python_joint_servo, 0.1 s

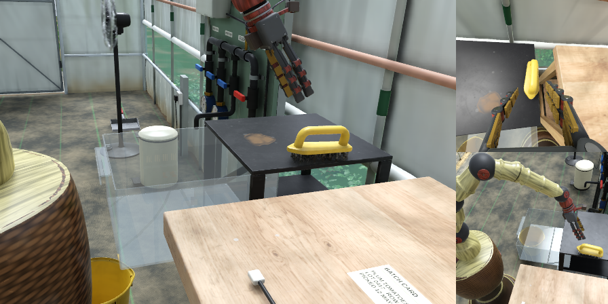R joints 20 14 29 87 141 -33 54, 645 -319 1051, 22 -45 -87, -71 -68 17, 64. Torso joints 248. Camera -317 -603 1282, 84 39 -37, 43 -90 4
arm.servo_j([0.342, 0.248, 0.511, 1.514, 2.459, -0.581, 0.950])
arm.gripper.move(0.064)
torso.move(0.248)

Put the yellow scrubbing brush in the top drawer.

arm.servo_j([0.399, 0.338, 0.467, 1.450, 2.604, -0.569, 0.860])
